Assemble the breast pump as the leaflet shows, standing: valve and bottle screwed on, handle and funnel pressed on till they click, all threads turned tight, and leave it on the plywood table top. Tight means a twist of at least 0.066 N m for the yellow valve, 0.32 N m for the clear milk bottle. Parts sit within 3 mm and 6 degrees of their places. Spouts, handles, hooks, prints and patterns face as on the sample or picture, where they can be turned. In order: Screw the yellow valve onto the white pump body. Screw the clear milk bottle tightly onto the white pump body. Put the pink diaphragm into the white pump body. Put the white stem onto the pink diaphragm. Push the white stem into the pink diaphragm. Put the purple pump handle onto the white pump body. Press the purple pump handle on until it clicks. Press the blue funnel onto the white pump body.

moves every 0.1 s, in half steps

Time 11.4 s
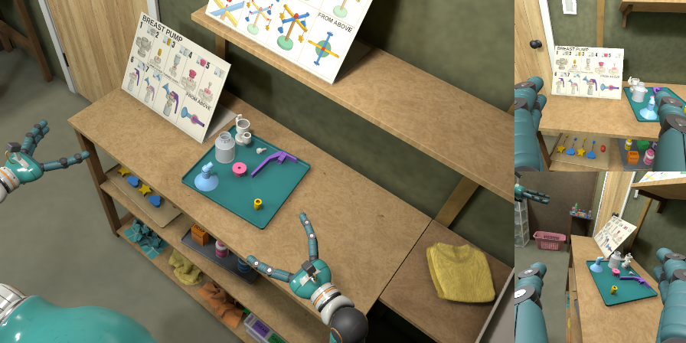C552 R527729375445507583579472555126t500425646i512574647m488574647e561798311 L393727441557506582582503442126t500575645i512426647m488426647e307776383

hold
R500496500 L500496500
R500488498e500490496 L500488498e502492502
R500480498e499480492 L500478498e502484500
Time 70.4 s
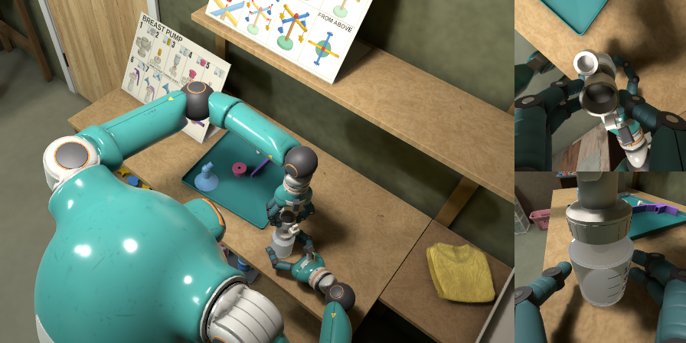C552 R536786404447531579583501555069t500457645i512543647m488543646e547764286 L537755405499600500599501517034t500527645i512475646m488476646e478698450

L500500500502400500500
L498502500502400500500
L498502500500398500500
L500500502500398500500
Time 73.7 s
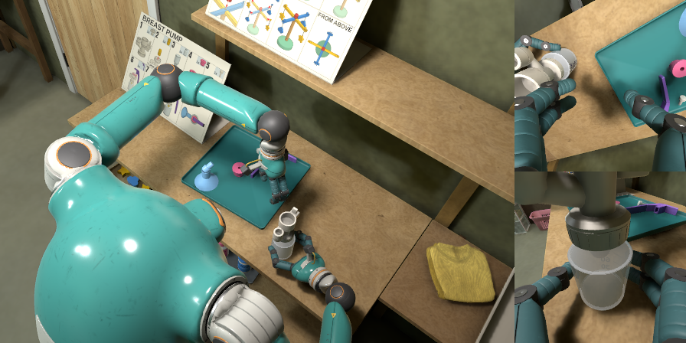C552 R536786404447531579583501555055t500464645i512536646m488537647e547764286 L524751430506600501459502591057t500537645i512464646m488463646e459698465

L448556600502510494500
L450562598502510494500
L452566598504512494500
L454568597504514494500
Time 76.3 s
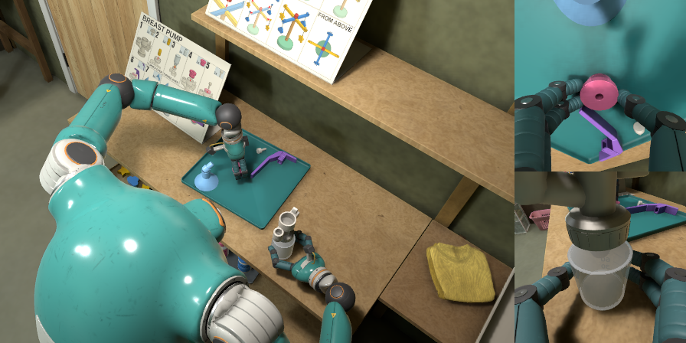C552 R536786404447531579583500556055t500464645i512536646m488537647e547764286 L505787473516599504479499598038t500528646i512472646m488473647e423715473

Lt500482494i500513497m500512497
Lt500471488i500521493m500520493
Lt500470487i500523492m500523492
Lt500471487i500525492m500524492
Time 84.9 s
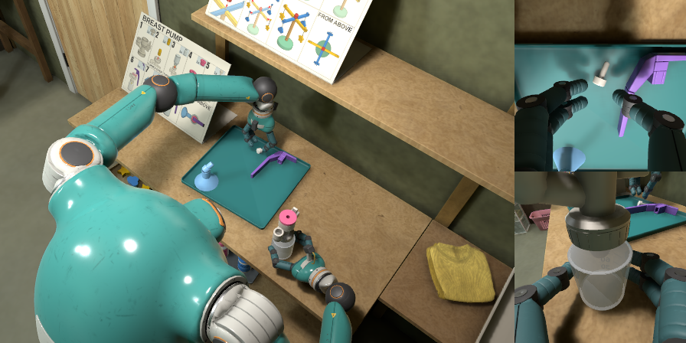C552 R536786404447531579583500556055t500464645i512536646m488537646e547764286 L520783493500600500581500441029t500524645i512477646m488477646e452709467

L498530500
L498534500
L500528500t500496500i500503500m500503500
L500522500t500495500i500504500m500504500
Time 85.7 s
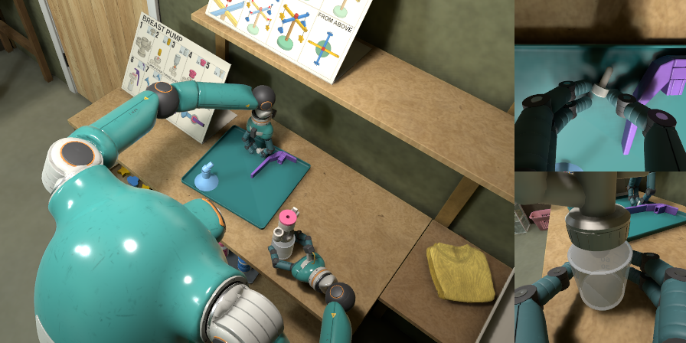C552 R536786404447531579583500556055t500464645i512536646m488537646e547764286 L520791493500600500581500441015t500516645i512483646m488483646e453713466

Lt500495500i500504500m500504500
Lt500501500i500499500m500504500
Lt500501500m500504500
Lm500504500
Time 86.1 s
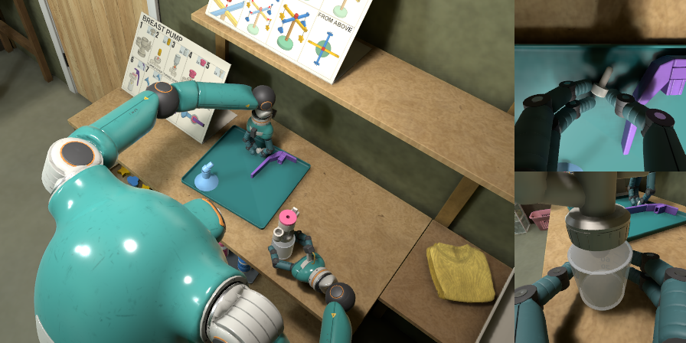C552 R536786404447531579583500556055t500464645i512536646m488537646e547764286 L520791493500600500581500441013t500515646i512483646m488488646e453713466

Lm500504500
Lm500504500
Lm500505500
Lm500505500
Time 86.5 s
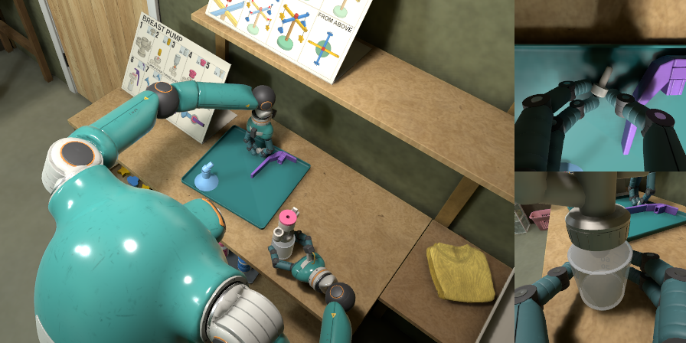C552 R536786404447531579583500556055t500464645i512536646m488537646e547764286 L520791493500600500581500441011t500515646i512482646m488492647e453713466

Lt500499500m500500499
Lt500493498i500505499m500503499
Lt500488495i500509497m500506497
Lt500485493i500512496m500510496
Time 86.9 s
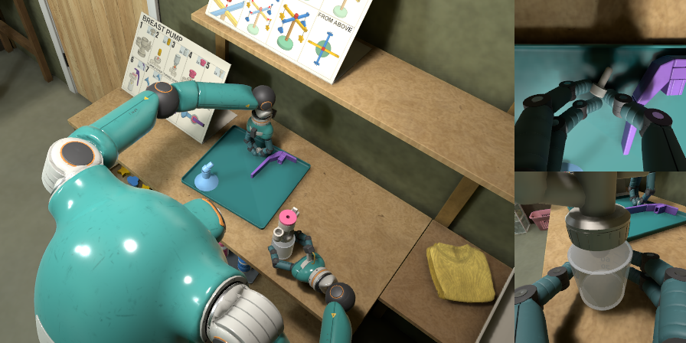C552 R536786404447531579583500556055t500464645i512536646m488537646e547764286 L520791493500600500581500441004t500511644i512483646m488497645e453714466

Lt500488494i500512496
Lt500489495i500514495
Lt500490496
hold
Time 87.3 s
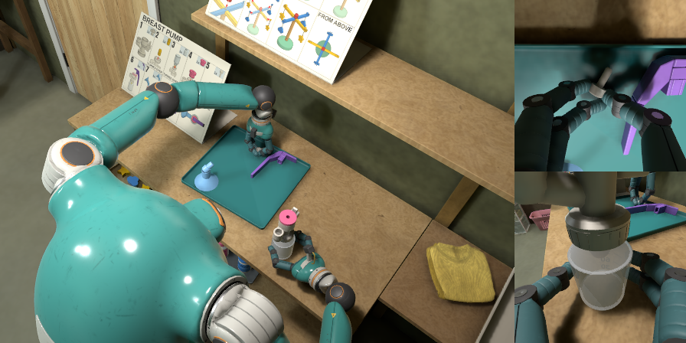C552 R536786404447531579583500556055t500464645i512536646m488537646e547764286 L520791493500600500581500441001t500510644i512482647m488501643e453713466

L500494500
L500486498
L503470492494496500500
L505456482484490499500
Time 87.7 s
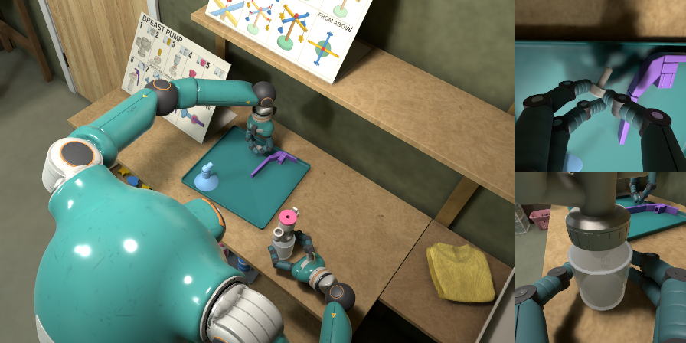C552 R536786404447531579583500556055t500464645i512536646m488537646e547764286 L520786491501600497582498443001t500510644i512482647m488501643e452712466

L507440468474484498500
L508430452464476497500
L511424437456472500500
L514424423452470502500
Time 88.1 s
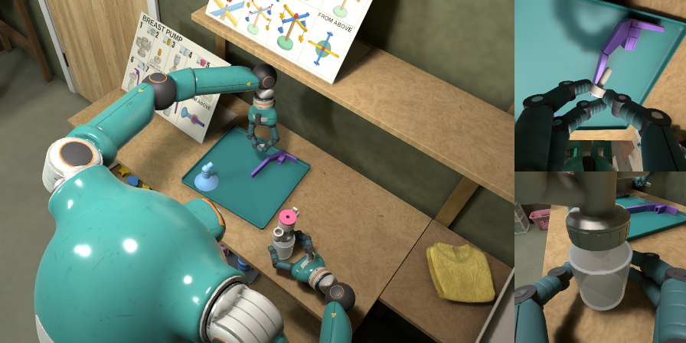C552 R536786404447531579583500555055t500464645i512536646m488537646e547764286 L523771479505595469591483462001t500510644i512482647m488501643e452708468

L517428415449468506500
L515432411451470510500
L516438407453474512500
L516440405455474514500i500515495
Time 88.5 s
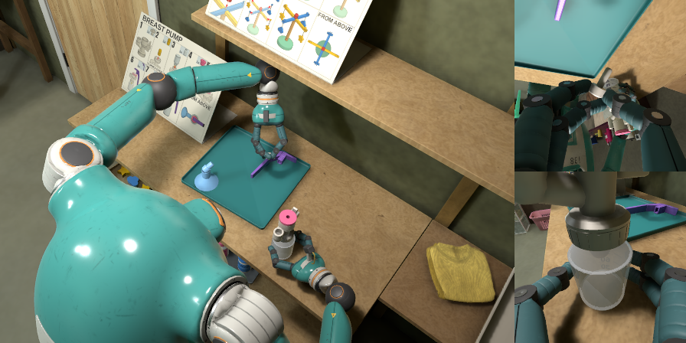C552 R536786404447531579583500556055t500464645i512536646m488537646e547764286 L526755458509579439598481489001t500510644i512482647m488501643e451708468

L518446403456474519500
L518450399456476521500
L519456395456478525500
L519462395456478528500
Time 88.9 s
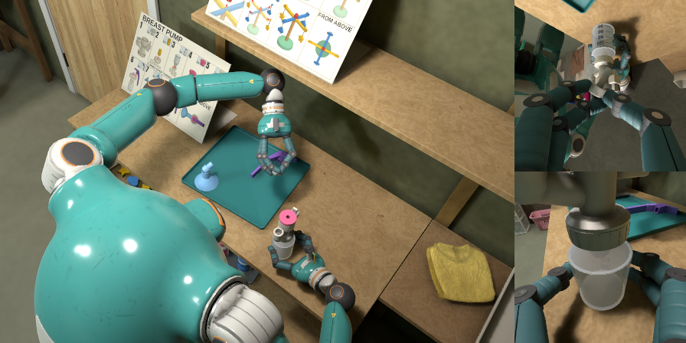C552 R536786404447531579583500556055t500464645i512536646m488537646e547764286 L531744435510557418599498511001t500510644i512482647m488501643e452712467

L523472393455480532500e511530487
L523482395455480536500
L520492405459482535500t500490496i500516494
L514500421463486531500
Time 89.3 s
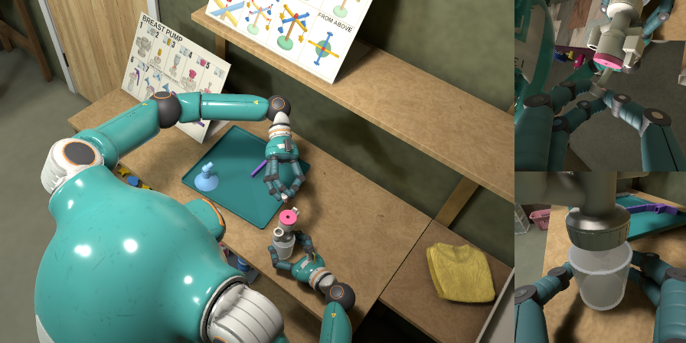C552 R536786404447531579583500556055t500464645i512536646m488537646e547764286 L535740413511531406594528521001t500510644i512483647m488501643e454720463

L511504445474492524500
L509506467483494515500
L503504484491496507500
hold
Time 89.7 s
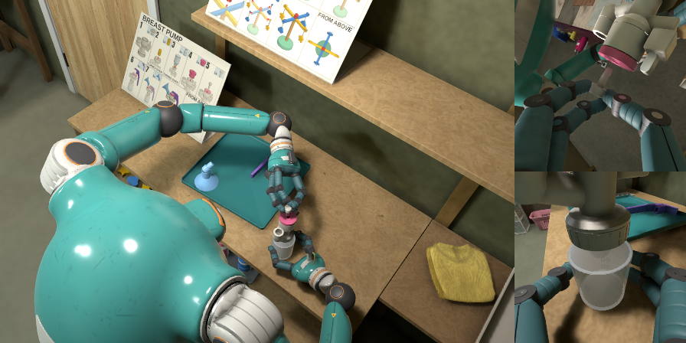C552 R536786404447531579583500556055t500464645i512536646m488537646e547764286 L537741407512521403589540520001t500510644i512483647m488501643e455725461

hold
hold
L502502502
L504504502500500502500
L506506502500500506500
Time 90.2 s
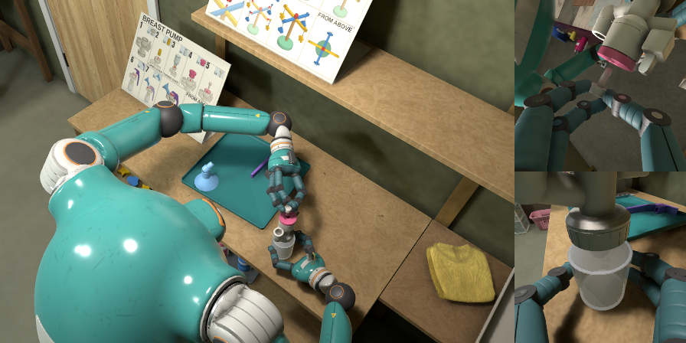C552 R536786404447531579583500555055t500464645i512536646m488537646e547764286 L537741407512521403589540520001t500510644i512483647m488501643e455725460

L504510500
L502510500
L500512500
L500512500
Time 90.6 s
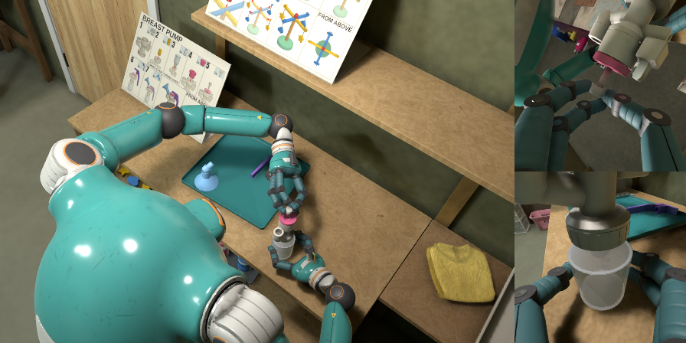C552 R536786404447531579583500555055t500464645i512536646m488537646e547764286 L538743407512521403588542520001t500510644i512483647m488501643e456726460

L500512500
L500512500
L500510500
hold
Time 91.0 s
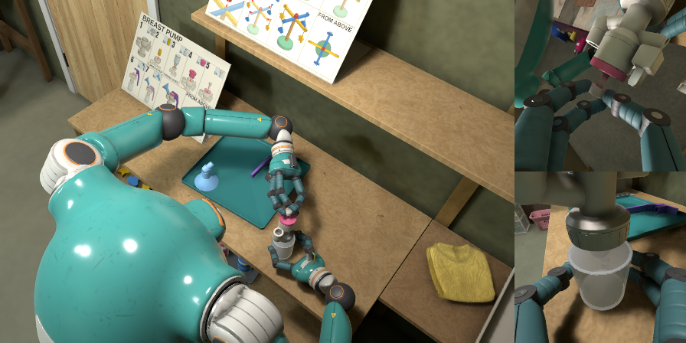C552 R536786404447531579583500555055t500464645i512536646m488537646e547764286 L538745407512521403588542520001t500510644i512483647m488501643e456727459

hold
Li500517493
Lt500492497i500514495
Lt500497499i500505498m500501499
L498502500t500501500i500499500m500499500
Lt500502500i500498500m500498500
Lt500503500i500497500m500497500
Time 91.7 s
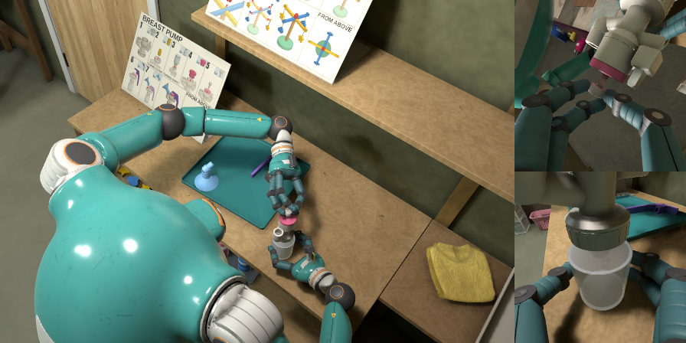C552 R536786404447531579583500556055t500464645i512536646m488537646e547764286 L537745407512521403588542520004t500512645i512480647m488500643e456727459

L500502500t500504500i500496500m500495500
Lt500510500i500493500m500483502
Li500497500m500483503
Lt500506501i500501500m500486503
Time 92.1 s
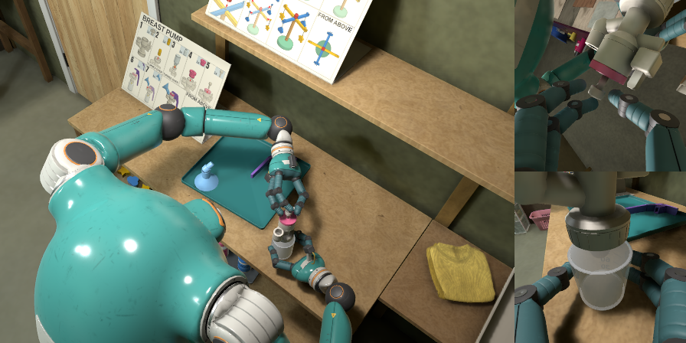C552 R536786404447531579583500556055t500464645i512536646m488537646e547764286 L537745407512522403588542520022t500520645i512475647m488487645e456727459

Li500504500m500492502
hold
hold
hold
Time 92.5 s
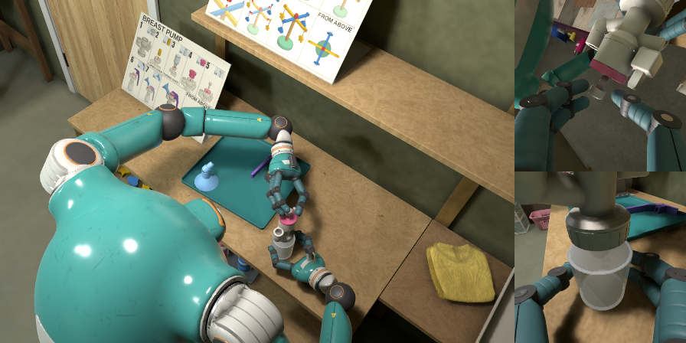C552 R536786404447531579583500556055t500464645i512536646m488537646e547764286 L537745407512522403588542520026t500522646i512479647m488480647e456727459

L498492500500502494500m500499500
L494484502501504484500
L482480503503508464500
L468480503504512446500
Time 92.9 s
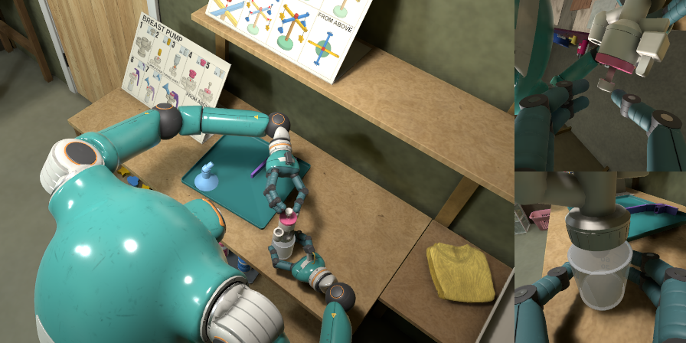C552 R536786404447531579583500556055t500464645i512536646m488537646e547764286 L536742407512521403594529518026t500522646i512479647m488479647e454727460

L468490503506510448500
L474500502505508460500
L486502501502506478500
hold
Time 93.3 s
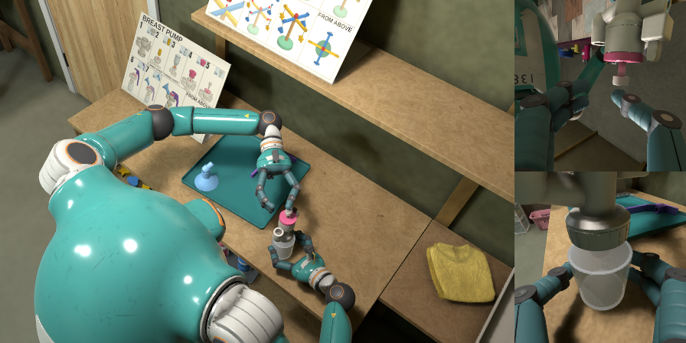C552 R536786404447531579583500555055t500464645i512536646m488537646e547764286 L530741408512521403599499512026t500522646i512479647m488479647e449730462

hold
L500500500
hold
L500504500
L500510500
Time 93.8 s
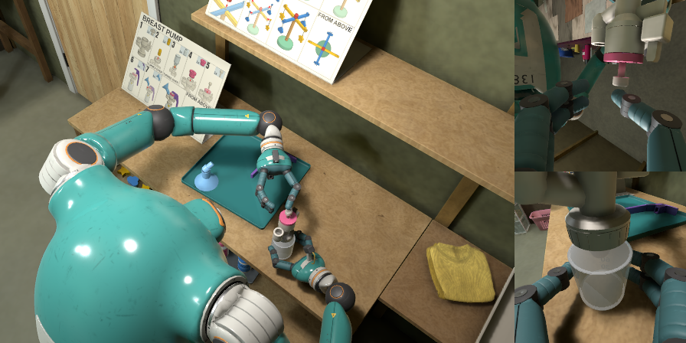C552 R536786404447531579583500555055t500464645i512536646m488537646e547764286 L530742408512521403599499512026t500522646i512479647m488479647e449730462

L500512500
L500510498
L500512498
L500516500
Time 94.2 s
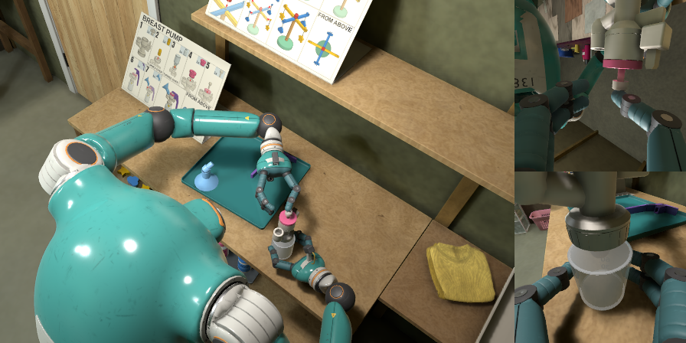C552 R536786404447531579583500555055t500464645i512536646m488537646e547764286 L530744407512521403599499512026t500522646i512479647m488479647e449731461

L500516500t500501500
L500516500
L500514500
L500512500
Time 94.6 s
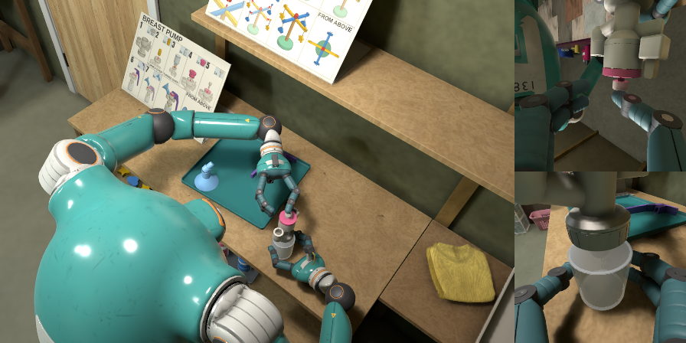C552 R536786404447531579583500555055t500464645i512536646m488537646e547764286 L530746407512521403599499512026t500523646i512479647m488479647e449732460

L500510500
L500510500
L500510500
L500510500
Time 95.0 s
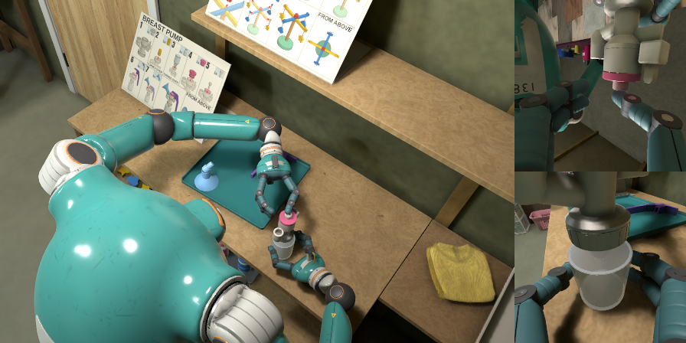C552 R536786404447531579583500555055t500464645i512536646m488537646e547764286 L530747407512521403599499512026t500523646i512479647m488479647e449733460

L500510500
L500510500
L500512500
L500512502
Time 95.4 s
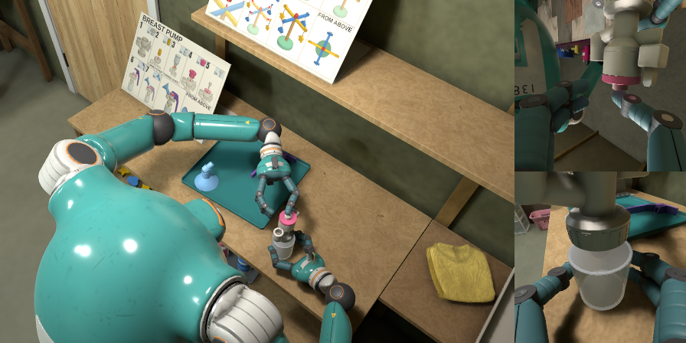C552 R536786404447531579583500555055t500464645i512536646m488537646e547764286 L530747407512520403599498512026t500522645i512479647m488479647e449733460

L500514502
hold
L500516500
L500520500t500501500
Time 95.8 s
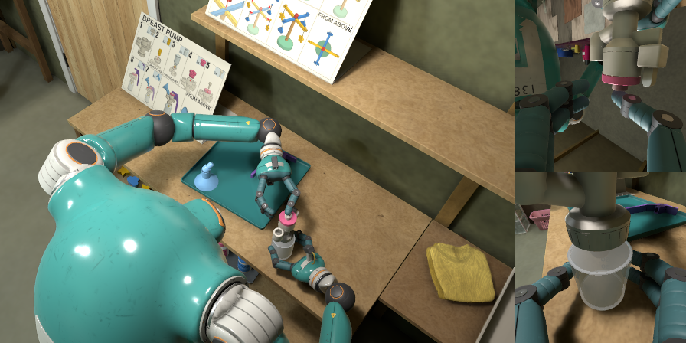C552 R536786404447531579583500555055t500464645i512536646m488537646e547764286 L530747407512520403599498511026t500522645i512479647m488479647e449733460

hold
L498522502
L498524502
L500526502
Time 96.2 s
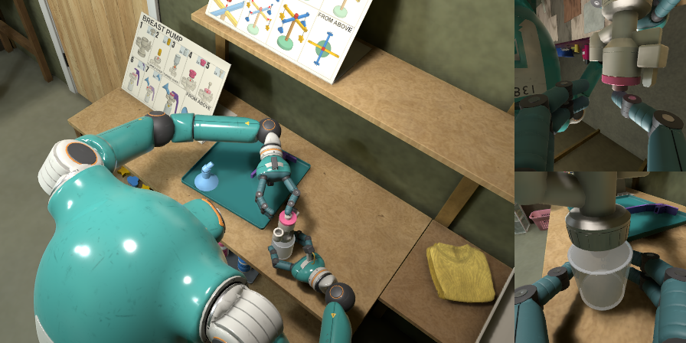C552 R536786404447531579583500555055t500464645i512536646m488537646e547764286 L530748407512519403599497511026t500522645i512479647m488479647e449734459

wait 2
L498526502
L498528502
L500530502
L500532502t500501501
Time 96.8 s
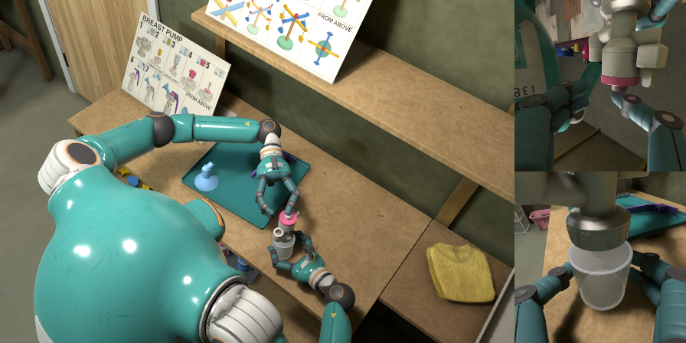C552 R535786404447531579583500555055t500464645i512536646m488537646e547764286 L530748407512518402599496511026t500522645i512479647m488479647e449734459

L498534502t500502501
L498534502
hold
Lt500502502
hold
Rt500526493i500479497m500476493
L498528500
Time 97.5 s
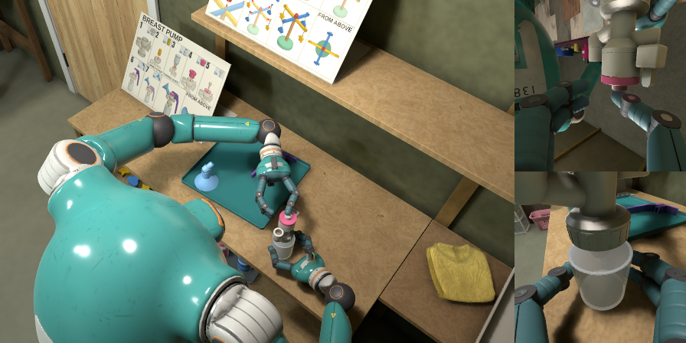C552 R535786404447531579583500555055t500464645i512536647m488537646e547764286 L530748407512518402599495511026t500522646i512479647m488479647e449734459

L498522500t500503501
L500508504509500509500
L499492510512500503500t500501501i500501500m500501500
L498482528520504496500t500501500
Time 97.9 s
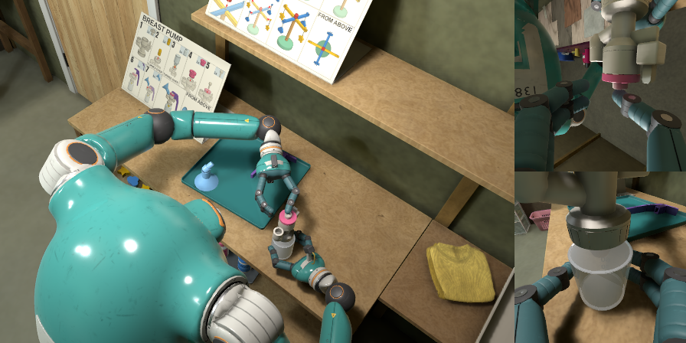C552 R535786404447531579583501556055t500464645i512536647m488537646e547764286 L530747409512524404599495511027t500523647i512479647m488479647e449732461

L496476550531508486500
L494490574542512479500t500499499
L493514590548516476500t500498499
L494534600550518478500
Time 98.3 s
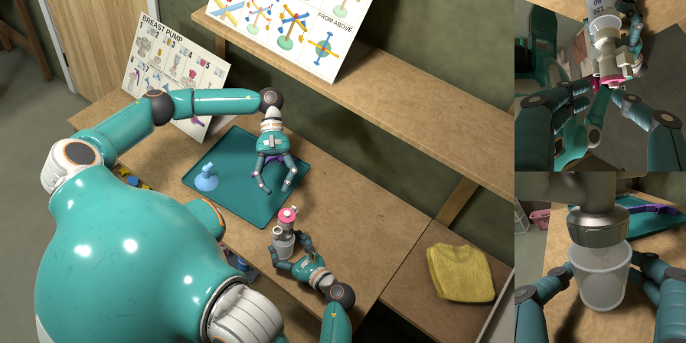C552 R536786404447531579583500556055t500464645i512536647m488537646e547764286 L528747426509552415597478496025t500522646i512480647m488480647e449720465

L496548604550518480500
L496558604549520484500
L496562602549520488500
L496566598551522490500
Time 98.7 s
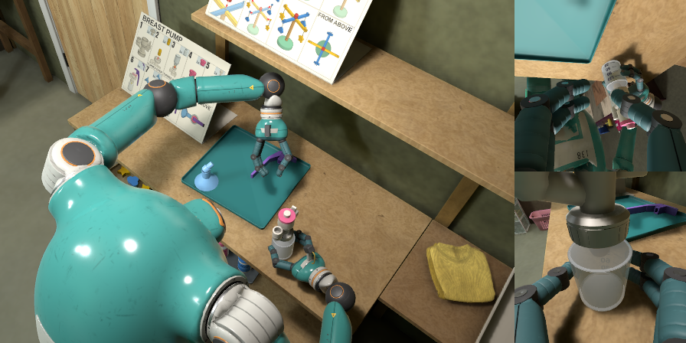C552 R536786404447531579583500556055t500464645i512536647m488537646e547764286 L527758447506576435593473476025t500522645i512480647m488480647e452713467

L496568596553522492500
L498570594553524494500
L497570592554524498500
L498564580550522500500
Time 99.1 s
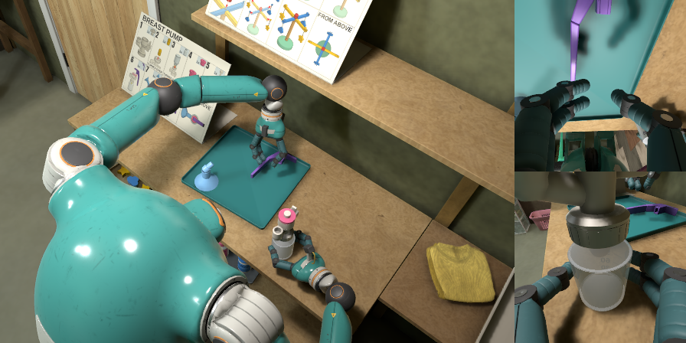C552 R536786404447531579583500555055t500464645i512536647m488537646e547764286 L526773469500595470585484451025t500522645i512480647m488480647e455710466

L499554566544520500500
L498540546532514501500
L498526528520510500500
L499514514510504501500
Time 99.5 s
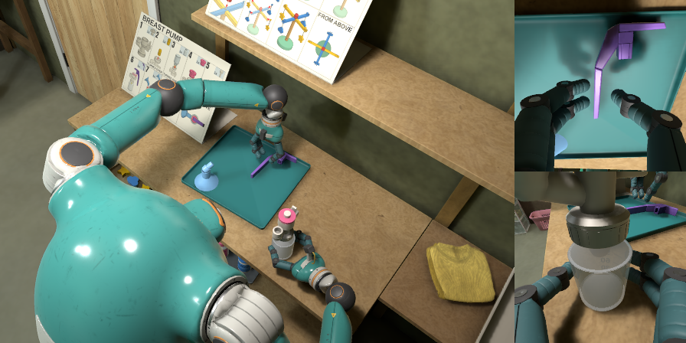C552 R536786404447531579583500556055t500464645i512536647m488537646e547764286 L526781480498600494579498439025t500522645i512480647m488480647e456710465

L500506504504500500500
hold
hold
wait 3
L498502498
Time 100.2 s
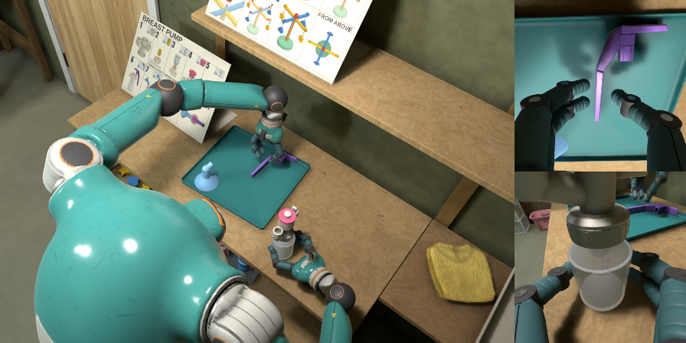C552 R536786404447531579583500555055t500464645i512536647m488537646e547764286 L526782481498600496579499439025t500522645i512480647m488480647e456710465

hold
L500502500
hold
hold
L498516498
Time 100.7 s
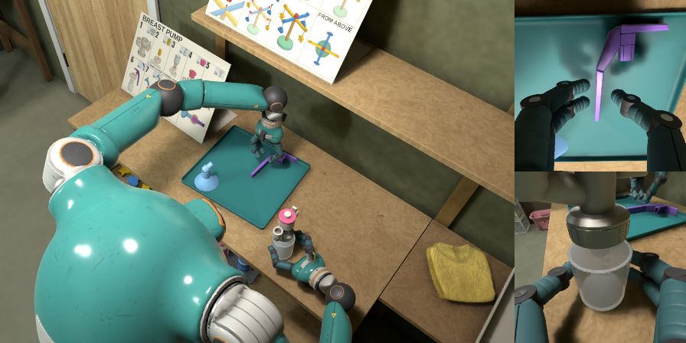C552 R536786404447531579583500555055t500464645i512536647m488537646e547764286 L526782481498600496579499439025t500522645i512480647m488480647e456711465

L496530498
L496534498
L498528500t500496500i500505500m500504500
L500520500t500495500m500505500
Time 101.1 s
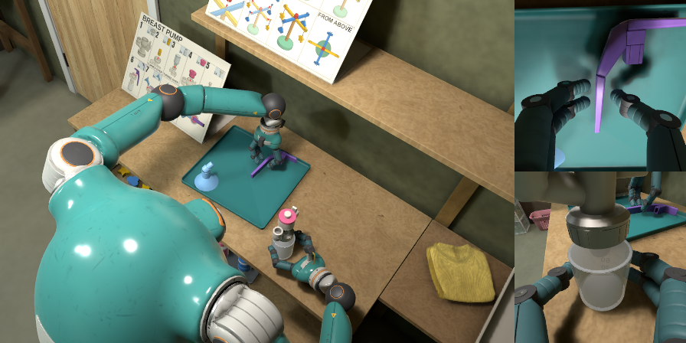C552 R536786404447531579583500555055t500464645i512536647m488537646e547764286 L525789480497600496579499439021t500520645i512482647m488481647e456714464

L500512500t500495500i500506500m500505500
Lt500495500i500506500m500505500
Lt500495500i500506500m500505500
Lt500495500i500506500m500505500
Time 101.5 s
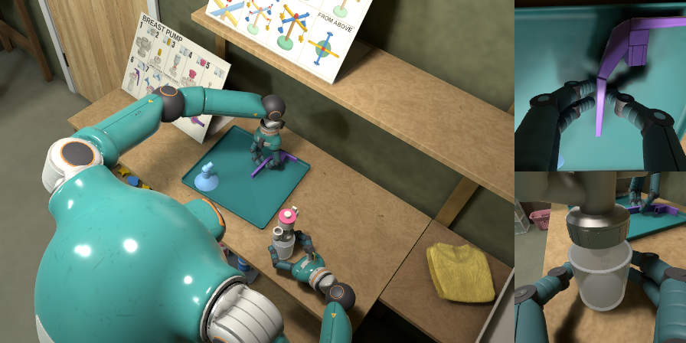C552 R536786404447531579583500555055t500464645i512536647m488537646e547764286 L525790480498600496579499439009t500514646i512488647m488487647e456715464

Lt500495500i500506500m500505500
Lt500501500i500501499m500505500
Lt500495498i500505498m500504499
L500502500t500486493i500512494m500510495
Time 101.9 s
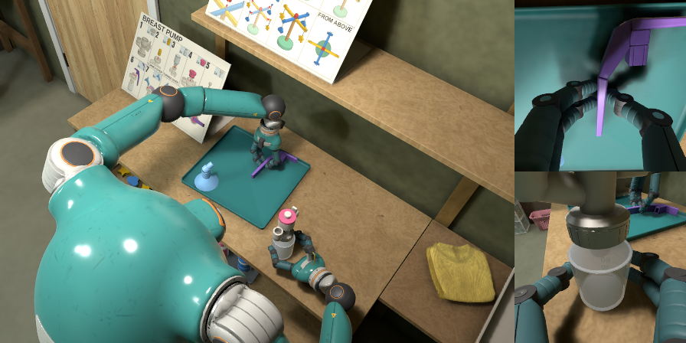C552 R536786404447531579583500555055t500464645i512536647m488537646e547764286 L525790480498600496579499439007t500514646i512490647m488490647e456715464

Lt500477488i500517492m500515492
Lt500476487i500518491m500516491
Lt500477488m500516492
Li500518491
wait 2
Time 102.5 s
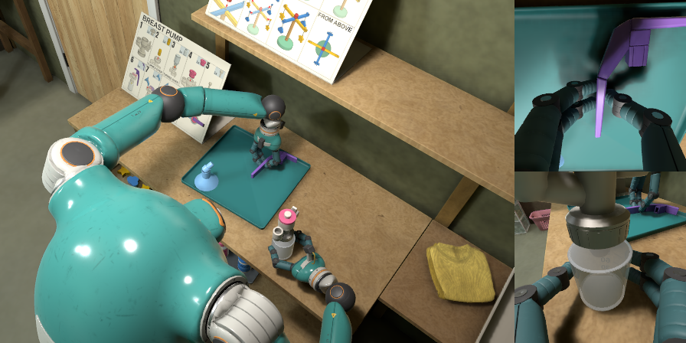C552 R536786404447531579583500555055t500464645i512536647m488537646e547764286 L525790480498600496579499439004t500512645i512490647m488490646e456715464

hold
hold
hold
L500498500
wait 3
L500494500
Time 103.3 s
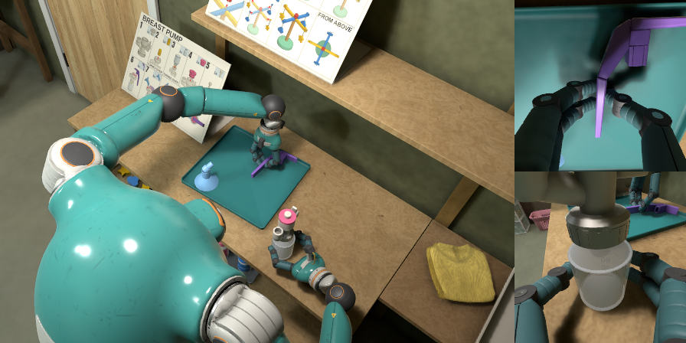C552 R536786404447531579583500555055t500464645i512536647m488537646e547764286 L525790480497600496579499439004t500512645i512490647m488490646e456715464

L500486500500500498500
L500472498497500492500
L503460492495500484500
L506448480494502471500
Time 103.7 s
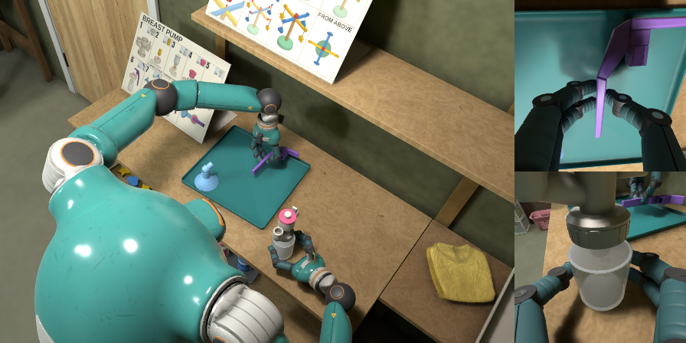C552 R536786404447531579583500556055t500464645i512536647m488537646e547764286 L526783479507600494578491438004t500512645i512490647m488490646e452712467

L509442467495506459500
L514442449502510448500
L520448431511516443500
Ri500479495m500476494 L525454416519526441500
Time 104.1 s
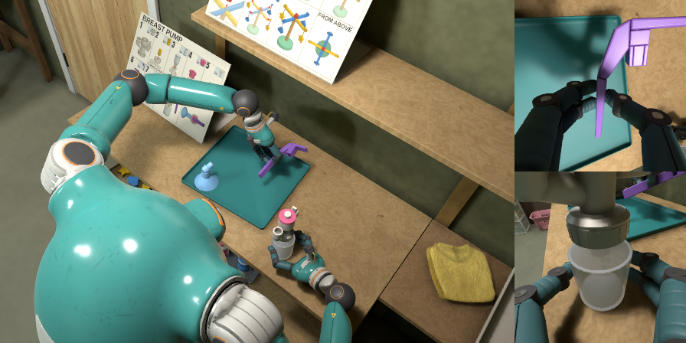C552 R536786404447531579583500555055t500464645i512536647m488537646e547764286 L530770467544590497563467430004t500512645i512490647m488490646e433711473

L530460406525534442500
L530464402531542444500
L530470404536548447500
L527476412540554451500
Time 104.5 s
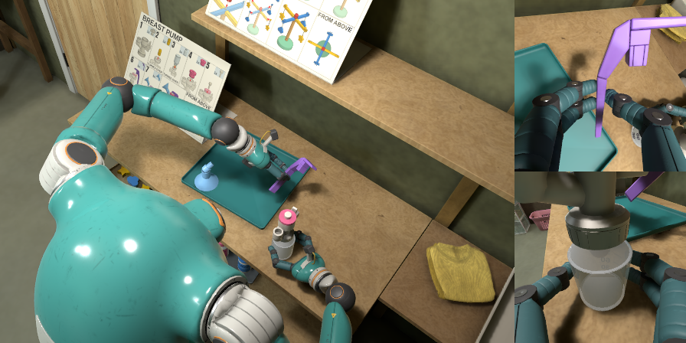C552 R536786404447531579583501555055t500464645i512536647m488537646e547764286 L538763446575566496521470407004t500512645i512490647m488490646e424717473

L525482418540556453500
L522484430536558453500e494514496
L519488437534560455500e502496500
L516488449532560454500e510484503
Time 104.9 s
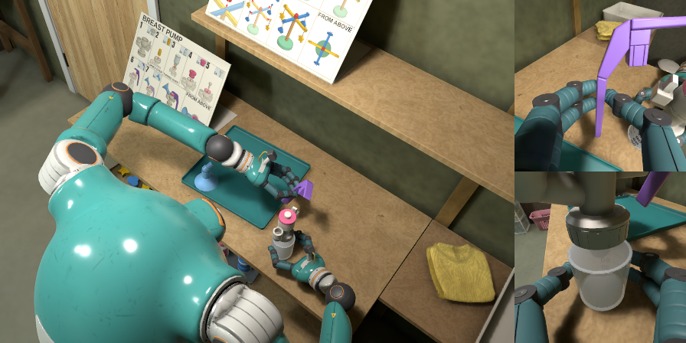C552 R536786404447531579583500556055t500464645i512536647m488537646e547764286 L543759430587542475472499404004t500512645i512490647m488490646e423721472

L514490457528558454500
L511490469522550456500
L506492478517542463500
L501494486510530475500
